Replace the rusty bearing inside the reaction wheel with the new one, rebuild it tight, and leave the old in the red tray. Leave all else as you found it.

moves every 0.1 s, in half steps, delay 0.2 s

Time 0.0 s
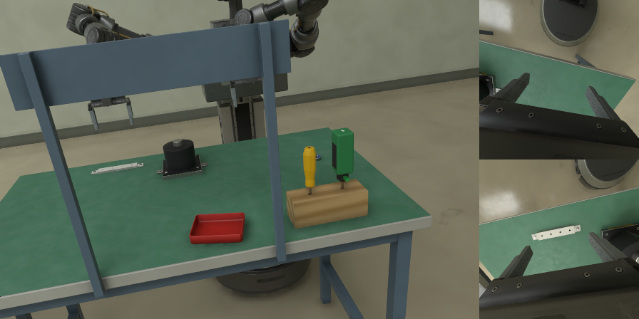C524 R377607587500600500598500518110e352519641 L498608619500600500598500518110e556517612

hold
R500494500 L500496500
R500482500e500482500 L500482500e500484500
R500466500e500466500 L500466500e500466500
R501452502e501454502 L501452502e501454502
R501448502e502452503 L501448502e502452503
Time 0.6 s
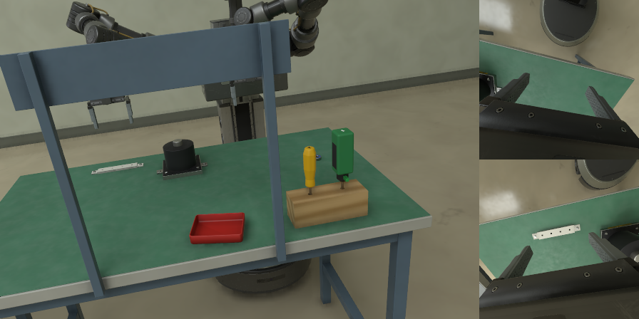C524 R377604587500600500598500518110e352516641 L498604619500600500598500518110e556513613

R501452502e501456502 L501452502e501454502
R500456500e500458500 L500458500e500456500
R500458500e499458498 L500460500e500458500
R500460500e499458498 L500458500e500458500
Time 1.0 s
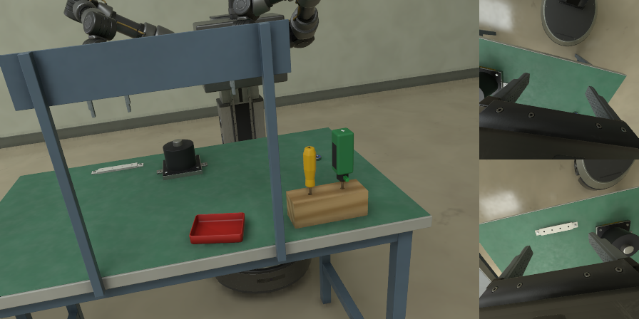C524 R377593587500600500598500518110e353506641 L498594619500600500598500518110e557504613

R502460499e499458498 L501458502e500458500
R502466499e498462497 L502466499e498464497
R500478500e498474497 L502480499e497476495
hold
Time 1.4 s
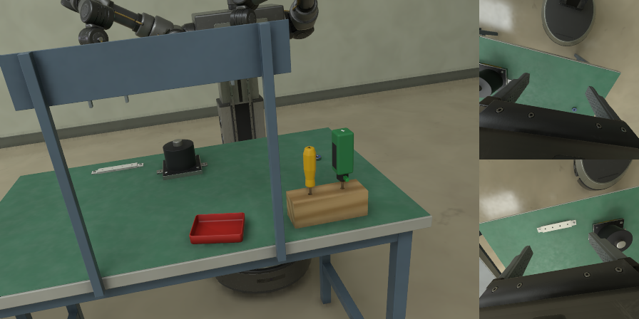C524 R377585587500600500598500518110e353498641 L498586619500600500598500518110e556495613

hold
R500500500
hold
hold
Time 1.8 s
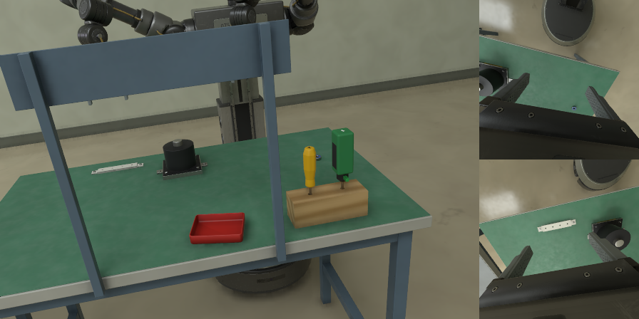C524 R377584587500600500598500518110e352496641 L498585619500600500598500518110e556494612

B500500496
L500500500 B500500486
B500500472
R497500502 B500500458
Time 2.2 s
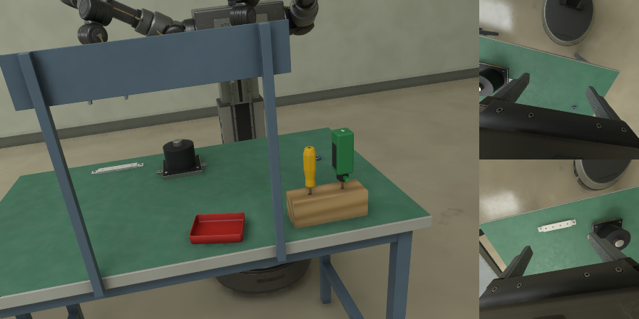C524 R375584588500600500599500517110e351496643 L498585619500600500599500517110e555494611

R496500505 B500500446
L497498502 B500500436
B500500430
R500500503 L498500501 B500500425
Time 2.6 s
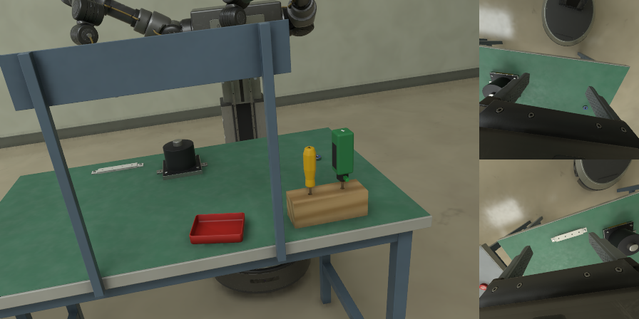C524 R360584607500600500600500502110e345496664 L485585619500600500600500502110e541494603

B500500424
B500500423
R500498500 B500500428
B500500434
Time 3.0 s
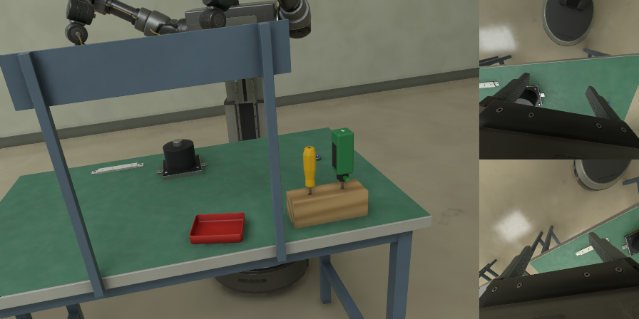C524 R343584638500600500598500480110e341497698 L468585622500600500598500480110e519494594

B500500443
B500500453
B500500466
R502500496 L504500497 B500500480
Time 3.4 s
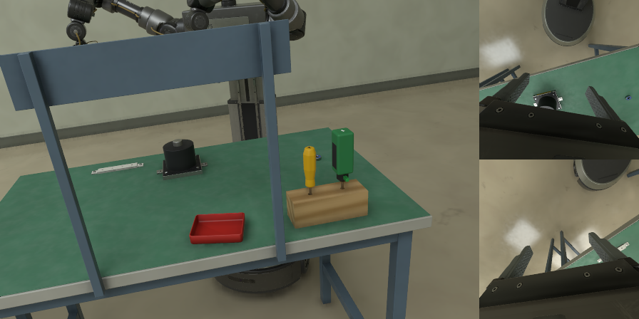C524 R335584665500600500593500463110e343497723 L455585627500600500593500463110e500494590

B502500494
R503498495 B511500502
B525500507
B539500510
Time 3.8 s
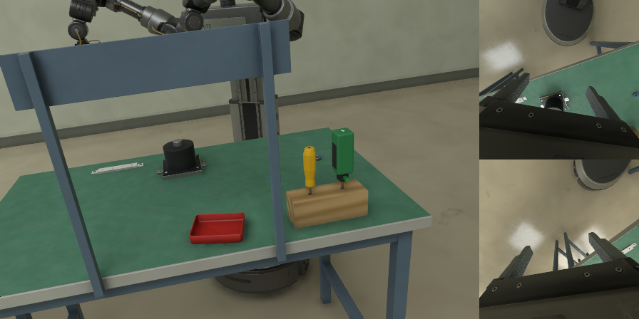C524 R334584669500600499592500460110e343496726 L452585627500600499592500460110e496494588

B550501513
B558501515
B561501515
B561501514
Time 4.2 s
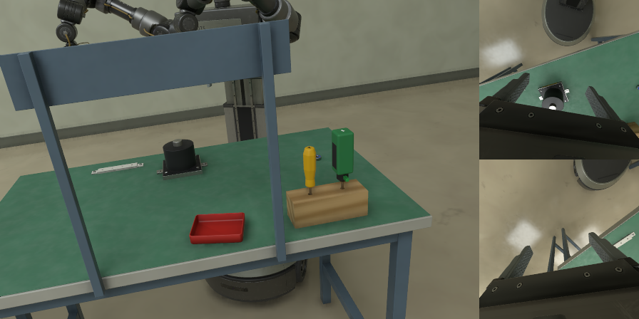C524 R327584644500600500593500464110e335496703 L447585607500600500593500464110e493494571

B555501513
L502498504 B547501511
B535500508
B521500504
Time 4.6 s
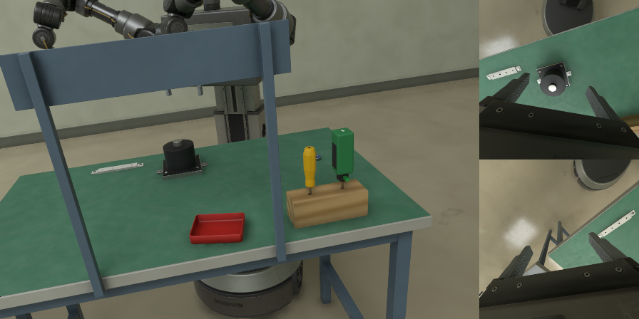C524 R320584613500600500595500468110e326496675 L441585581500600500595500468110e489494549

hold
hold
hold
hold
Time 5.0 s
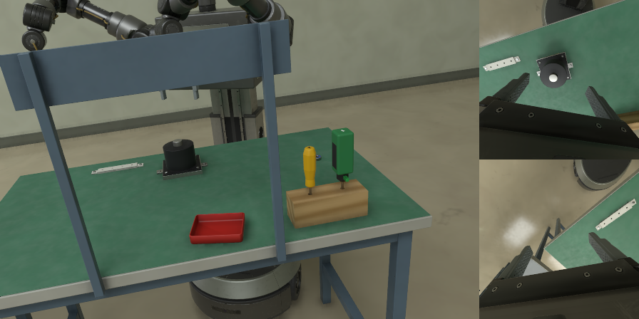C524 R319584610500600500595500468110e324496669 L441585578500600500595500468110e488494544

hold
hold
hold
hold
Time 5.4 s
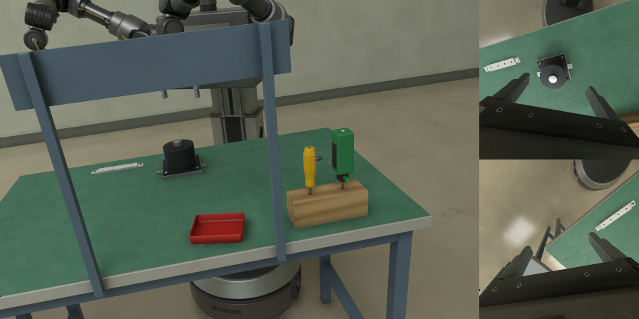C524 R319584609500600500595500468110e324496669 L441585578500600500595500468110e488494544

hold
hold
R500504500499498497500
R501508503497496493500
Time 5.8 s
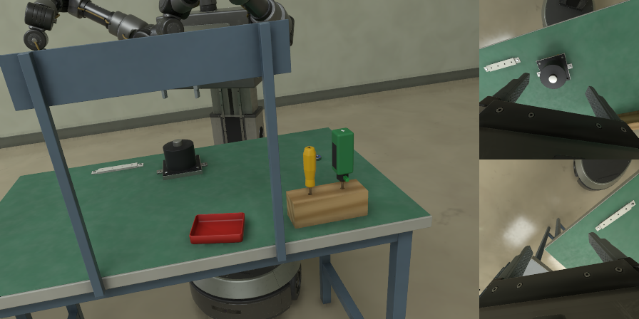C524 R319584610500600500595500468110e324496669 L441585579500600500595500468110e488494544

R504510505494494491500
R505514508493490489500
R508520507490486485500e491530527
R511524505487484483500
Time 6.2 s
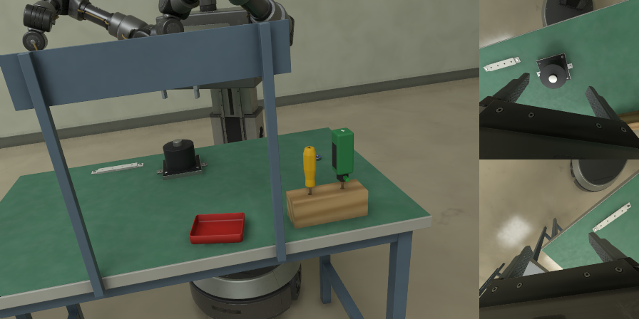C524 R320586611506600496596493472110e322501673 L441585578500600500595500468110e488494544

R516528500485482482500
R522534495481476477500
R527536491478472475500
R535538484473468475500
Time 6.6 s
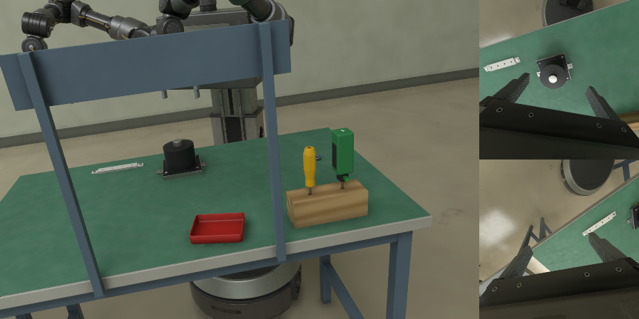C524 R323592611521597488597477488110e319511680 L441585578500600500595500468110e488494544

R544540473469464474500e481586516
R553540462464460474500e479600508
R562536451459456475500e481600496
R571532440454452475500e483600478
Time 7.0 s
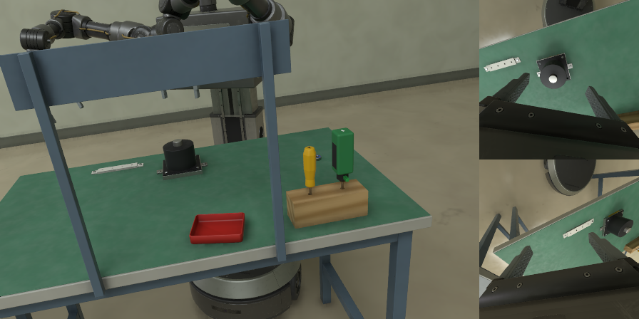C524 R332601606544586476590460520110e315529683 L441585578500600500595500468110e488494544

R580526434451448477500e484598460
R589518426447444480500e488596443
R597508421444442480500e492586428
R595498417442444484500e494570414
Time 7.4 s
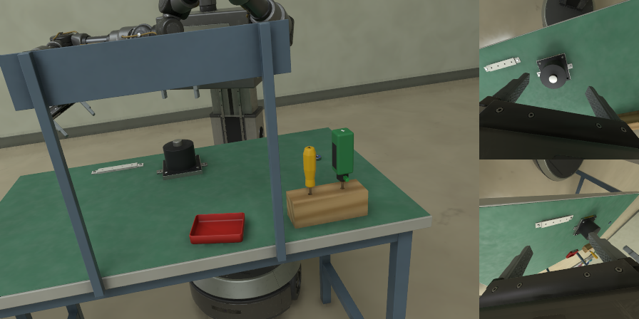C524 R348607592568567470566461564110e312550676 L441585578500600500595500468110e488494544

R573496422450454493500e498548415
R548496424457466502500e499528417
R531494425461472507500e499508420
R526494429465472512500e502494419
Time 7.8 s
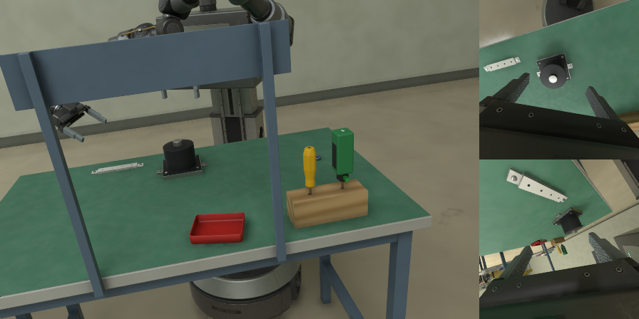C524 R364606575582552475537488592110e311561657 L441585578500600500595500468110e488494544

R524490430466472514500e502484415
R524490430466470517500e509474416
R532496433469466521500e513466405
R546506436469458528500e521460389
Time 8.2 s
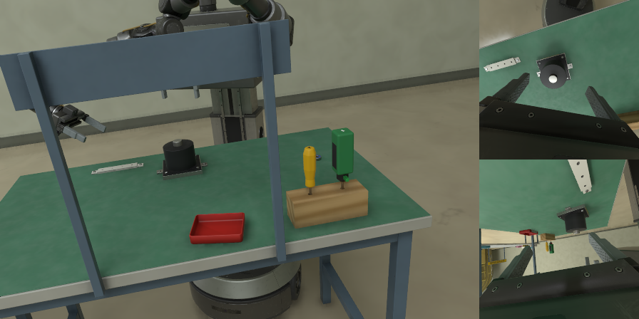C524 R369605560582553479516515598110e312558640 L441585578500600500595500468110e488494544

R553516443471452536500e533452384
R548518447472448542500e542440380
R535514454472446546500e552428391
R519508458474446547500e557422401
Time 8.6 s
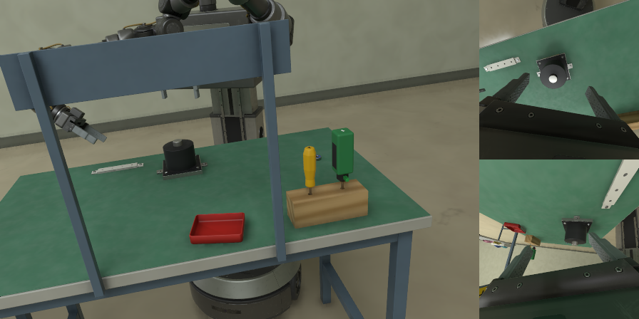C524 R378607548572569493476534591110e319548616 L441585578500600500595500468110e488494544

R502502462476450547500e560418417
R490492463481452547500e562416428
R479484466483458543500e564418441
R473478467486462543500e561424453
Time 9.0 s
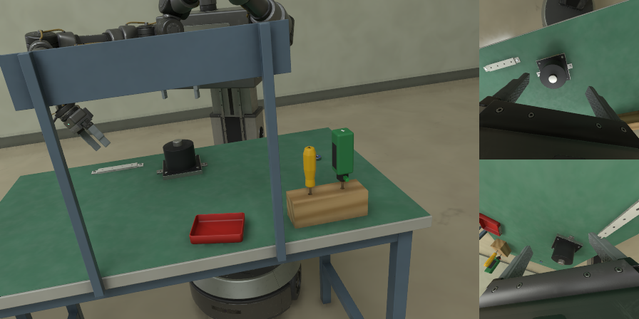C524 R380608539546589502434533568110e331531597 L441585578500600500595500468110e488494544

R468474471488466539500e558430463
R467472473490470536500e553440471
R469472479492474533500e547452477
R474474484495478527500e541458483
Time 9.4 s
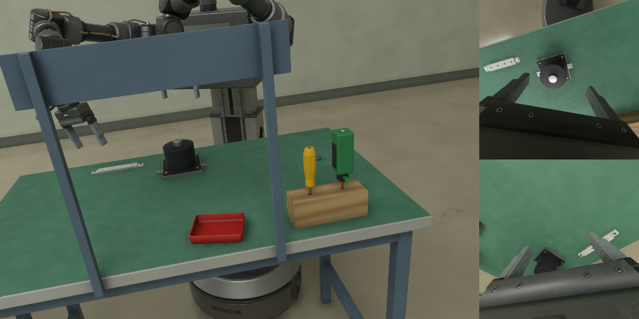C524 R373602533518598502412516545110e343516589 L441585578500600500595500468110e488494544

R481478486496484521500e533466487
R486484489498490515500
R490490494498494511500
hold
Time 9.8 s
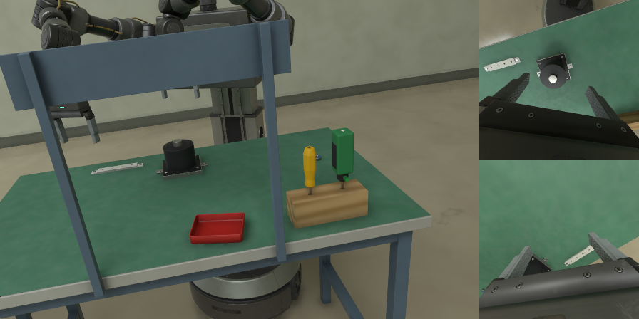C524 R369598530502600500406502533110e350509586 L441585578500600500595500468110e488494544

hold
L518500483500482500462
L539498463500462500500
R503498499 L563498442500444500500
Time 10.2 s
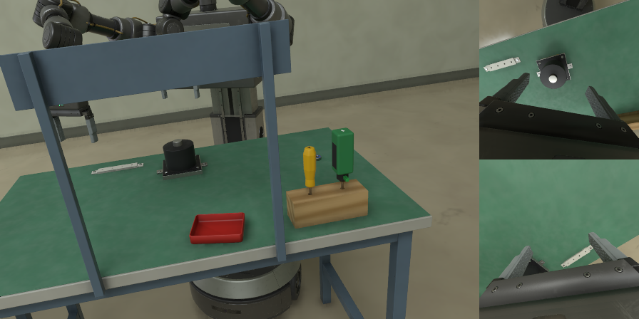C524 R368597530500600500405500532110e350509586 L442585577500600500596500472110e489494543

L576498429500432500500
L582496423500424500500
L581496425500424500500
L581498425500422500500e608506479
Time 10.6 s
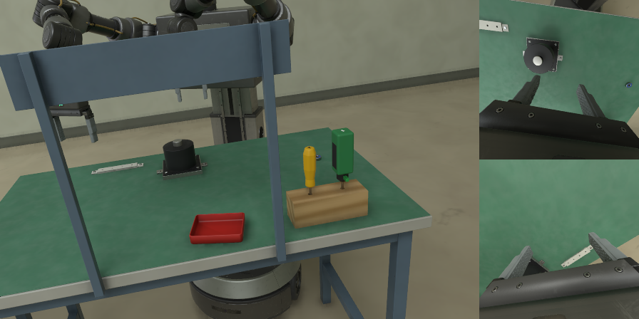C524 R368597529500600500405500532110e350509586 L456585563500600500598500519072e507496535

L578498426500424500500e604494495
L578496426498424499500e599488506
L580496427498426499500e595498506
L581496425500424500500e595506506
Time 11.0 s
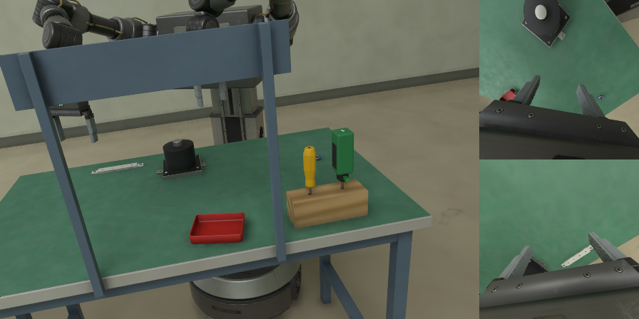C524 R368597529500600500405500532110e350509586 L473584548500600500573500568072e530495533

L582496423500424500500e587498515
L579496424500424500500e577498519
L578496426498424499500e572508516
L578496426498424499500e564514513
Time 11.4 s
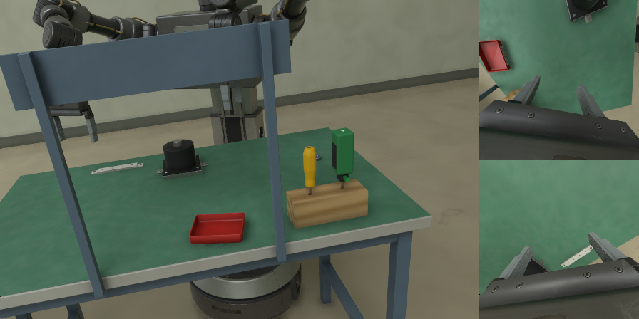C524 R368597529500600500405500532110e350509586 L490584531499600500525500597072e549496535

L579498424501426498500e554502519
L580496422500424500500e547502519
L579496424498424499500e541510513
L578496426498424499500e535516507
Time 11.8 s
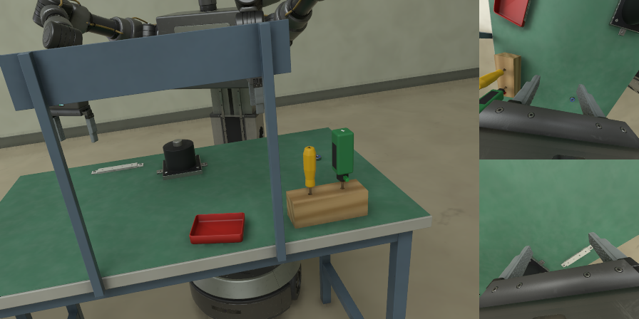C524 R368597530500600500405500532110e350509586 L507583515499600501470499595072e562498539

L579496424498426499500e527516505
L580498422498424499500
L578498426499424497500
L579496424499424497500
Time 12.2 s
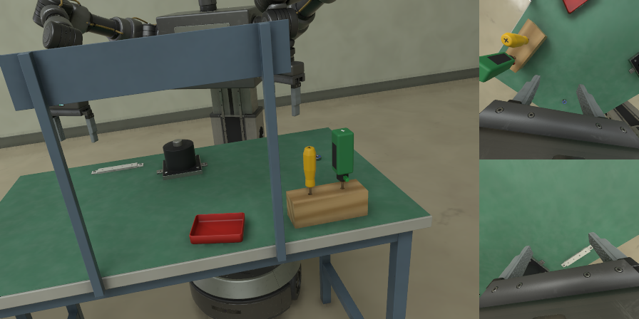C524 R368597530500600500405500532110e350509586 L523582500499600500424499566072e569501540

L577496423498424499500
L576496425498426499500
L574496428498428499500
L560498440498442499500
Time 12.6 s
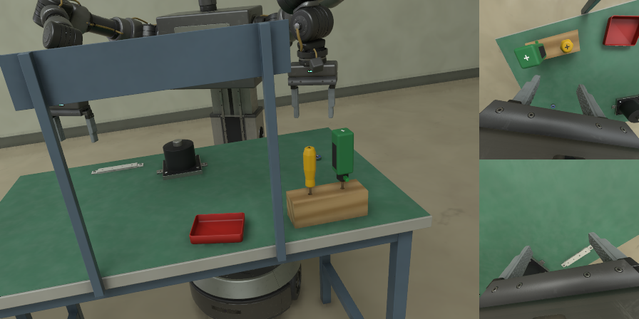C524 R368597530500600500405500532110e350509586 L540582484499600500401499515072e568505538

L541498455499458497500
L520498475499478497500
hold
hold
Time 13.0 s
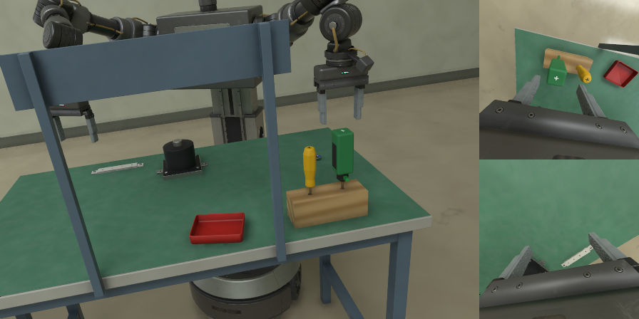C524 R368597529500600500405500532110e350509586 L550581474500600500402500482072e563508534

hold
L503518507
L505540510500502500500
L505564510
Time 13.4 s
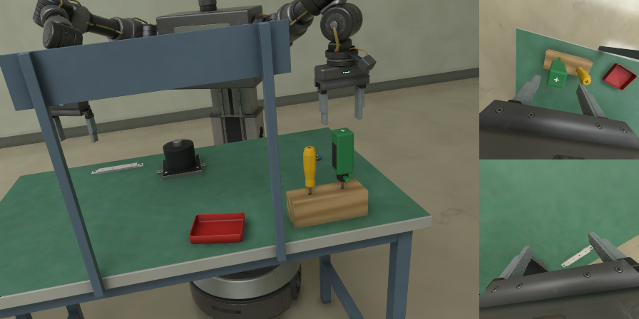C524 R368597530500600500405500532110e350509586 L550582474500600500402500482072e564509534

L502580504e521536496
L502588501e516540493
L498580499
L498558499
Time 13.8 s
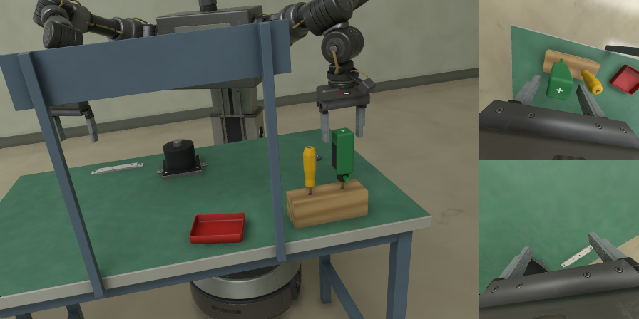C524 R368597530500600500405500532110e350509586 L551598476500600500401500483072e568516533

L499536502
L501516503
hold
hold
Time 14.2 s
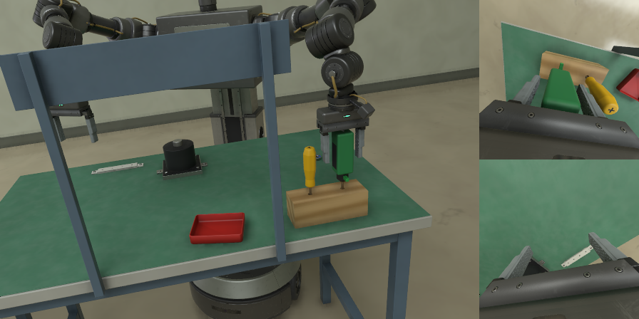C524 R368597529500600500405500532110e350509586 L551607476500600500401500483072e569521532

L498498499499500502460
L498500499500500500460
R500500500 L500500500500500500460
L500500500500500500465
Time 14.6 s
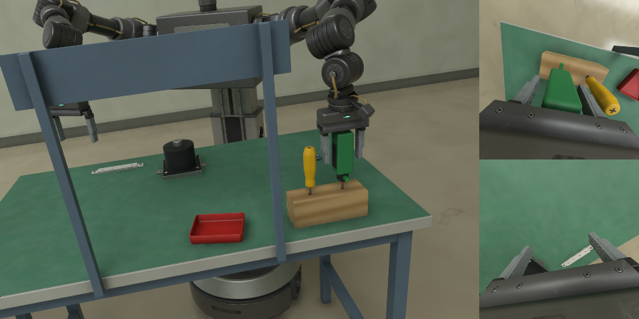C524 R368597529500600500405500532110e350509586 L551607476500600500401500483065e570521532

L500498500
hold
hold
hold
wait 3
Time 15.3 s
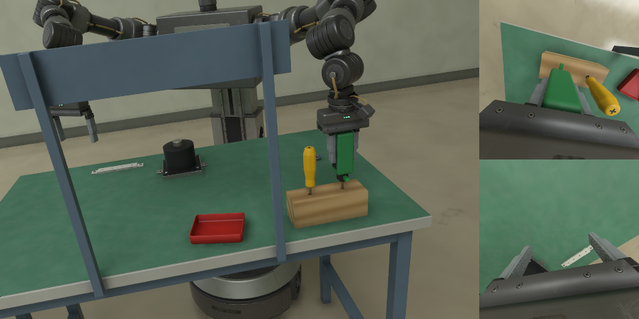C524 R368597529500600500405500532110e350509586 L551607476500600500401500483042e570521532

L500496500
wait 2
L499476502
L499450502
L499422502
L499408502
L497414501
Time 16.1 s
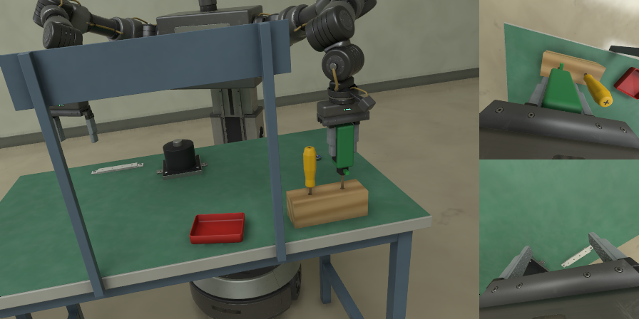C524 R368597529500600500405500532110e350509586 L551599476500600500401500483042e569516533

L500434500
L500464500
hold
hold
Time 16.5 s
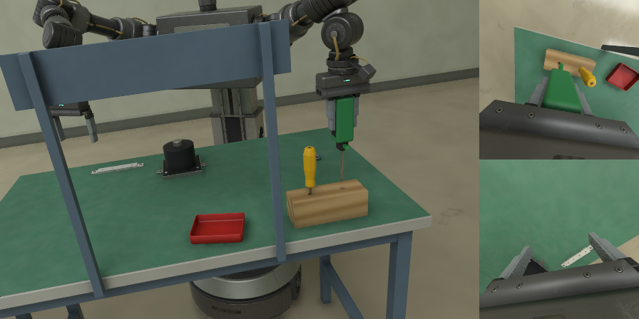C524 R368597529500600500405500532110e350509586 L550585475500600500401500483042e566510534

hold
hold
L501498503
hold
hold
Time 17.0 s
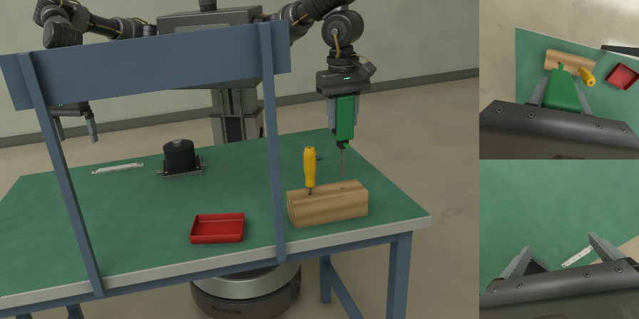C524 R368597529500600500405500532110e350509586 L551585475500600500401500483042e566510534

L499498502
hold
hold
L481498519500504500500
L462502540500506500500e521488515
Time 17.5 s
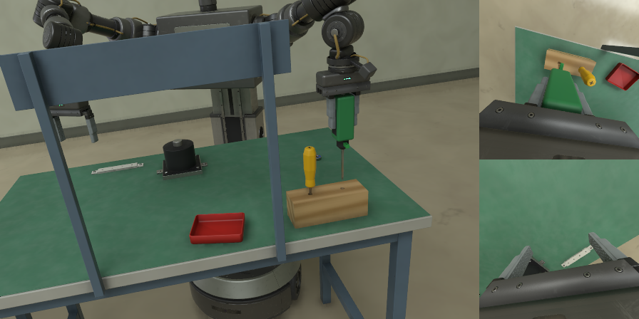C524 R368597529500600500405500532110e350509586 L551585476500600500401500483042e567510535

L441504558500508500500e523478523
L429504571500508500500e518480520
L422506579500510500500e515490514
L422508579502510501500e508494507
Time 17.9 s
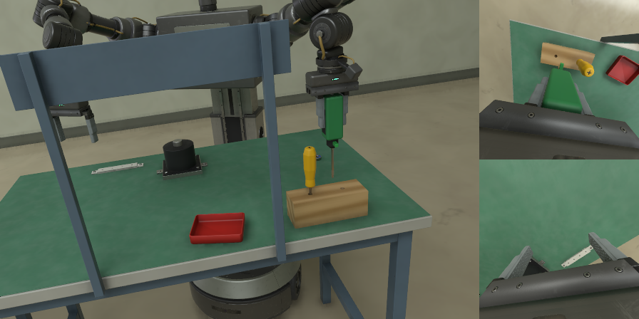C524 R368597529500600500405500532110e350509586 L542586484500600500401500487042e571507538

L423508577502510501500e497496501
L421508576502510501500e489494495
L420508578502512501500e479492492
L419508580502512501500e470490489
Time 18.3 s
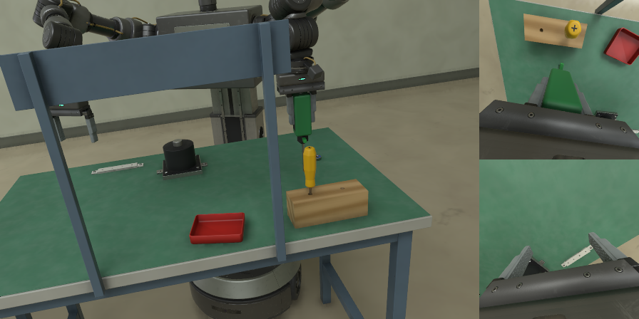C524 R368597529500600500405500532110e350509586 L526588501500600500400500494042e571506539

L419508580500510500500e462490486
L420508578500510500500e452490483
L421508576502510501500e443488482
L420508578502512501500e434486481
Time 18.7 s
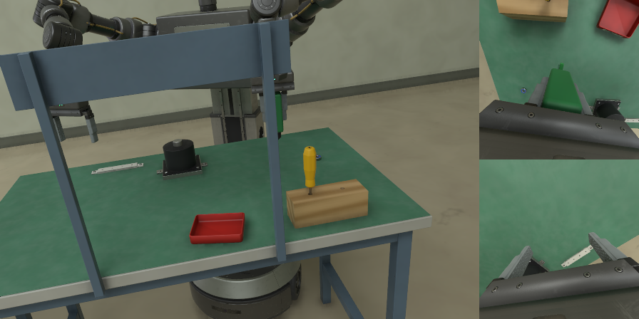C524 R368597529500600500405500532110e350509586 L509591517500600499400500502042e563503536

L420508578502512501500e425486480
L420508578502510501500e417488482
L419510580502510501500e406488485
L420510578500510500500e401490489
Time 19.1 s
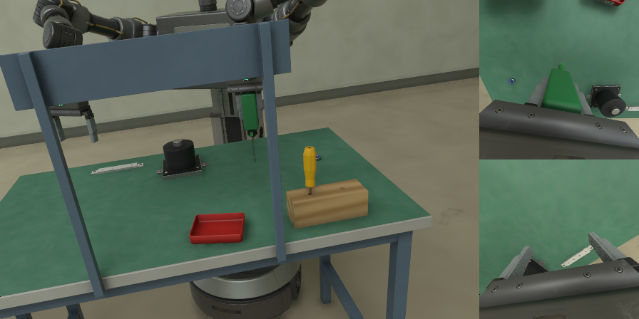C524 R368597529500600500405500532110e350509586 L493593533500600500401500510042e548500532

L420508578500510500500e394500490
L423508577502510501500e395504495
L421508576502512501500
L420508578500512500500
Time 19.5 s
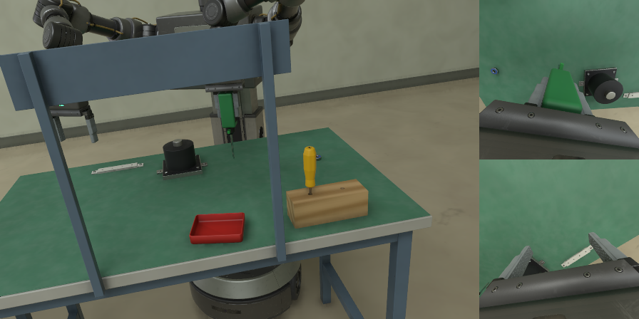C524 R368597529500600500405500532110e350509586 L477595549500600500402500517042e526500530

L420508578500510500500
L423508577502510501500
L423508577502510501500e393500538
L428508573499510502500
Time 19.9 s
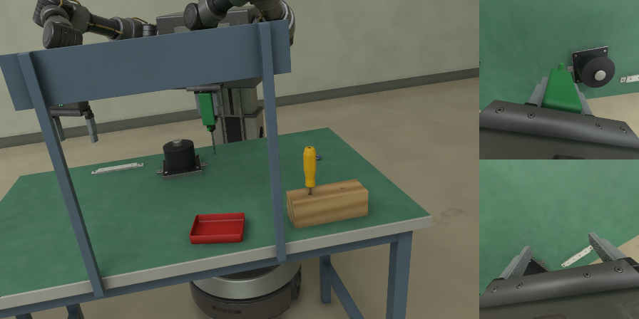C524 R368597529500600500405500532110e350509586 L460597566501600500403501525042e501500534

L442506561499508502500
L459506545500506500500
L479502523
hold
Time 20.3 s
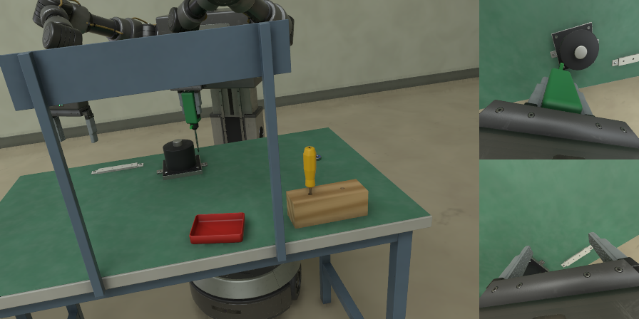C524 R368597530500600500405500532110e350509586 L446599580500600500405500531042e484501542

hold
hold
L500498500
hold
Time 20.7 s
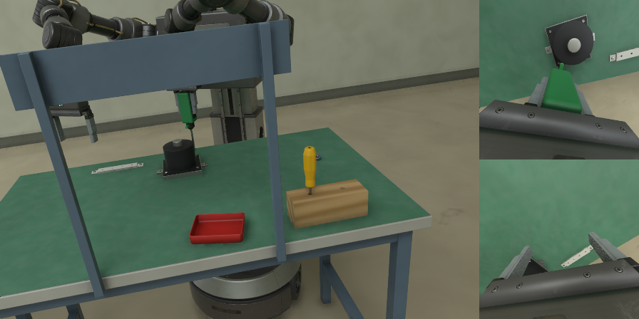C524 R368597529500600500405500532110e350509586 L445600581500600500405500532042e483501543

L500500500
L501504498
L501510498
L500516500
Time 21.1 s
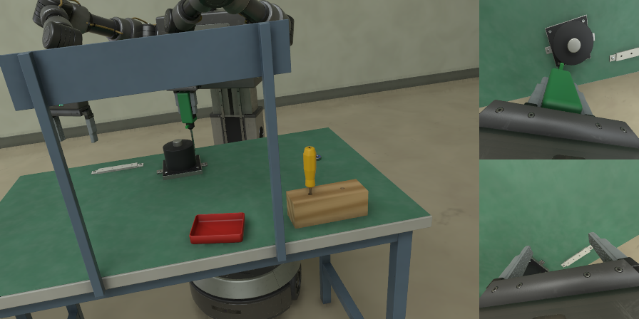C524 R368597530500600500405500532110e350509586 L444600581500600500405500532042e482501542

L500518500
L500520500
L500514500
L502510501
